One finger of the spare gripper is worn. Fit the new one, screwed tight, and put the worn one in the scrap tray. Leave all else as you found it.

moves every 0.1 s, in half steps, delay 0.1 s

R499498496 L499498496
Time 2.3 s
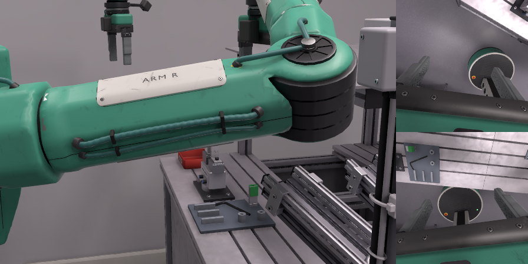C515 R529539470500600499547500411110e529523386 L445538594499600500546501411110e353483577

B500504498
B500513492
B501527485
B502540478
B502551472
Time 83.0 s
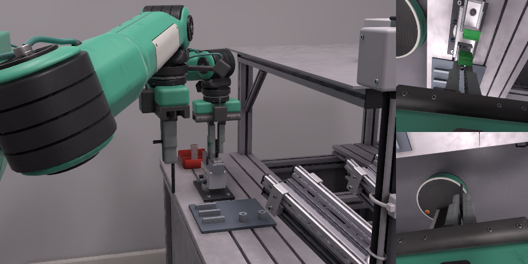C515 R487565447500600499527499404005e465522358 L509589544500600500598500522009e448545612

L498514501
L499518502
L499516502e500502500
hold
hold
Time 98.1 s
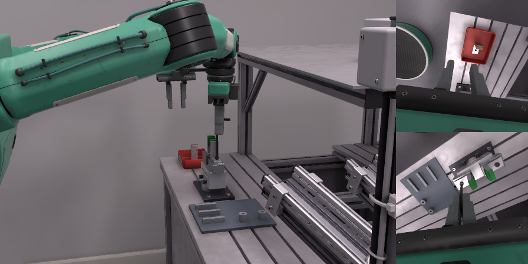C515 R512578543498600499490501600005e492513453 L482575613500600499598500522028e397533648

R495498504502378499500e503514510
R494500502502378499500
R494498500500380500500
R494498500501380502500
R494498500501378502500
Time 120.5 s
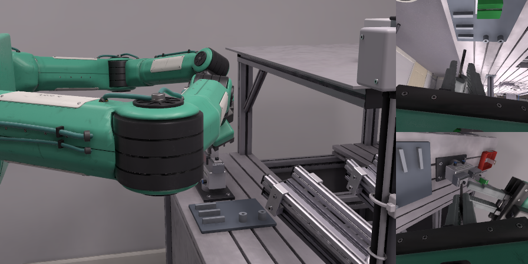C515 R507577519503565576453434558005e487538385 L505581524497577437600501496018e439550621

hold
hold
L498498501500500500482
hold
hold
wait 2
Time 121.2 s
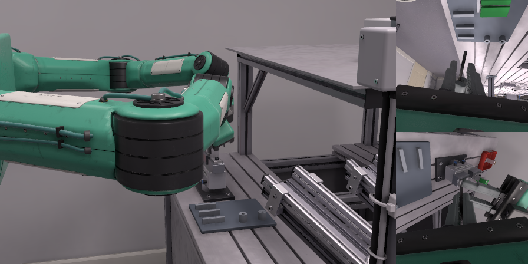C515 R506577519503565576453434558005e487538385 L505581523497577437600501496005e440550621

hold
hold
hold
R498500501500500500517
hold
hold
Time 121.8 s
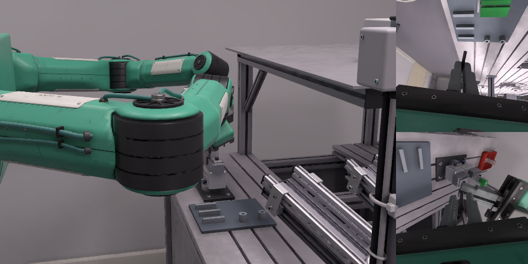C515 R506577519502565576453433558022e487539386 L505581523497577437600501496004e440550621

hold
R496486486
R496466462
R494452431496494495540
R489450408492480486540
R487460394484464473540 L499496498503510495500
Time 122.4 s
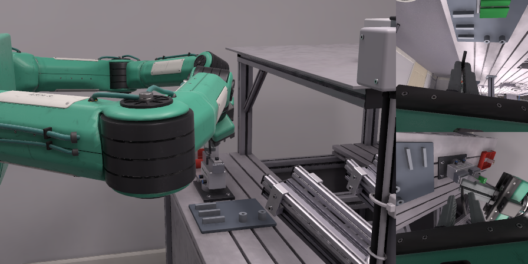C515 R506570509502566575449436558042e481536375 L505581523497577437600501496004e440550621

R486478390478450465540 L503494497508528483500
R486490388476442457538 L511500495513548472500
R487494385475440455500e456488452 L516518491517566462500
R487494385474440457500 L520532490519576455500
R488492387473440455500 L521538492520580453500e535492455
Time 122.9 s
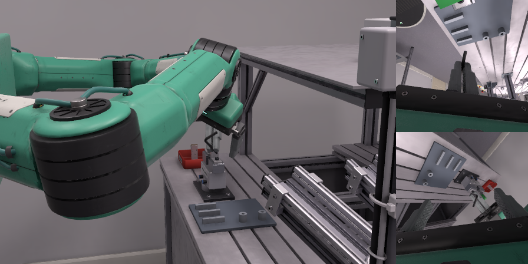C515 R504566480496579561411469534110e468534360 L508584522492584447589482458004e446550613

R488492395474444459500 L523538494520582453500
R492492409478450465500 L523536492520580453500
R493494427482460472500 L523536492519582457500
R494496448486470479500 L521536492518586468500
R495496468490482486500 L521536492520590476500e531494446
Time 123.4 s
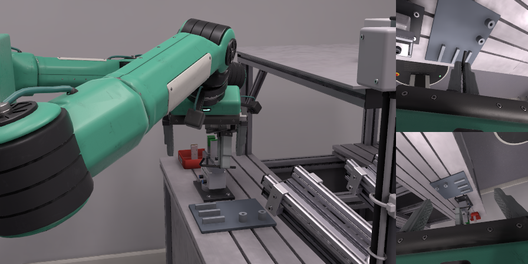C515 R502564457500590545400503494110e458534351 L514594520496595468526470408004e453549603

R498498486 L521536492521592480500e532490442
L521534494522592482500e531490440
L521534494522592483500e527492441
L521532494520586484500e520494451
L519530495517576485500e514500461
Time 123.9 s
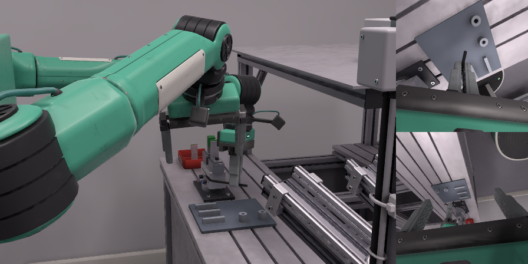C515 R502564453501591542401506489110e457534351 L520603517494599491446489417004e460547589

L514534496513558488500e510506470
L506538498509532493500e503512482
L500532500503512497500
L498516501
hold
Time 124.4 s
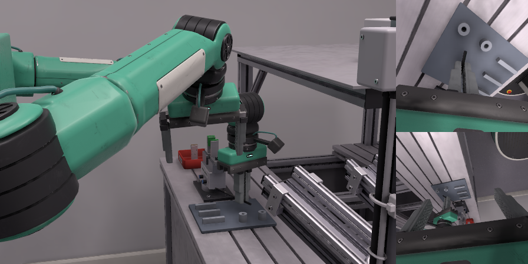C515 R502564454501591542401506489110e457533351 L523612517499600501420500441004e462549585

hold
L499496502
L499502502
L499512502
L497518503499500498500
L499518502
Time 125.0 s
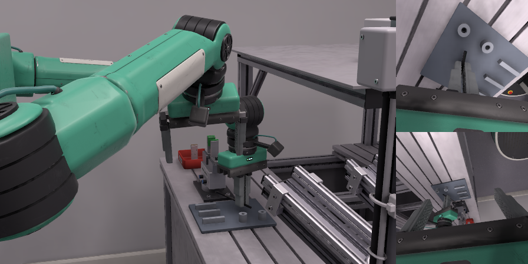C515 R502564453501591542401506489110e457533351 L523614517499600501420500440004e461550585

L498512501
L498504501
L498498501500500500514
L499498502500500500507
hold
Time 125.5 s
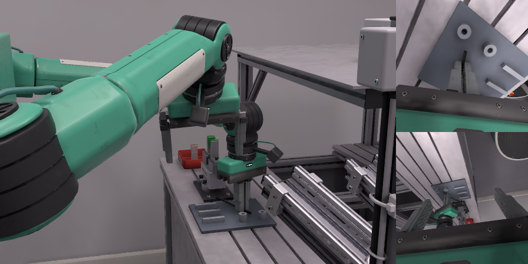C515 R502564453501591542401506489110e457533351 L523617517500600500420500440015e461551585

hold
L496498501
hold
hold
hold
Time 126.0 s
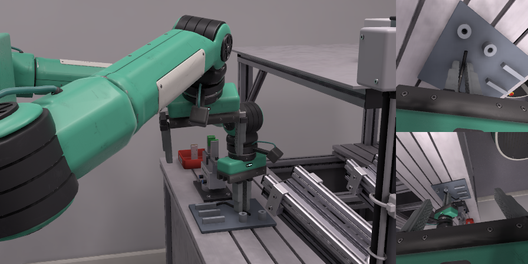C515 R502564454501591542401506489110e457533351 L523617517500600500420500440011e461551585

L498466501
L498430501
L498398501e503448503
L494386502500500500540e504438501
L487378499500500500540e499438504
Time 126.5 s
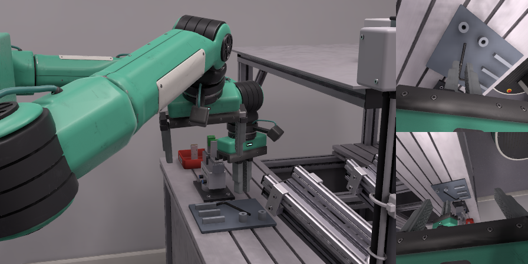C515 R502564454501591542401506489110e457534351 L523598517500600500420500440016e462541586

Re503494503 L479384498500500500540e499444502
R499496502 L465400495500500500540e497450505
L457420493500500500540
L459444493500500500533
L472462495
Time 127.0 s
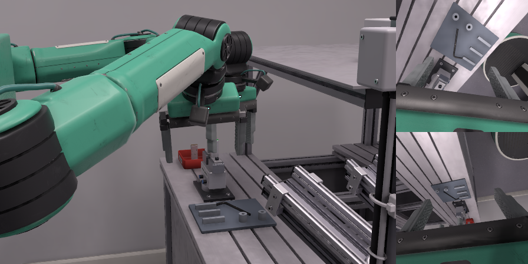C515 R502564454501591542401506489110e457533351 L515575515501600500420501440110e460530589

L485480498
L492492500
hold
hold
hold
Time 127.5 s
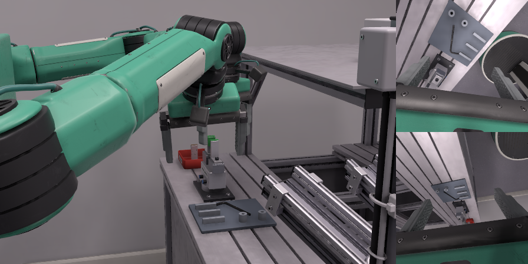C515 R502564454501591542401506489110e457533351 L513573515500600500420501440110e460528590

hold
hold
hold
hold
hold
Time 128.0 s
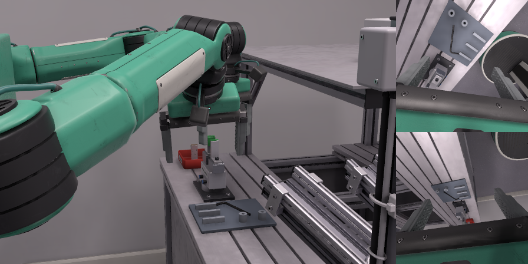C515 R502564454501591542401506489110e457533351 L513573515500600500420501440110e460529589

done
